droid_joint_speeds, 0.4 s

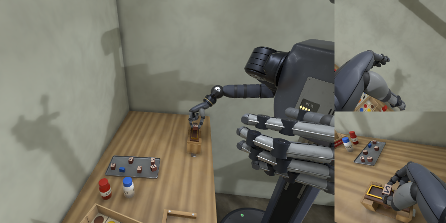R joints -58 -1 61 118 91 -50 -12, 138 -473 128, 44 40 -80, 69 -73 1, 11, tips 15 28 124, 16 62 125, 7 45 63, -10 43 56, -22 41 51. L joints 46 13 -7 116 63 -69 66, 533 36 589, -2 -99 -14, -98 5 -21, 96, tips 15 12 123, 21 -106 124, 4 -106 125, -13 -107 122, -28 -104 102. Torso joints 809. Base. Camera 786 127 737, -52 -68 -51, -79 61 -1

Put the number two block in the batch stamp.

[0.01, 0.00, -0.01, -0.02, 0.00, 0.00, -0.02, 1.00, 0.002, 0.001, 0.001, 0.000, 0.000, 0.000, 0.000, 0.000, 0.000, 0.000, 0.000, 0.000, 0.000, 0.000, 0.000, 0.00, 0.00, 0.00, 0.00, 0.00, 0.00, 0.00, 0.00, 0.000, 0.000, 0.000, 0.000, 0.000, 0.000, 0.000, 0.000, 0.000, 0.000, 0.000, 0.000, 0.000, 0.000, 0.000, 0.000, 0.000, 0.000, 0.000]
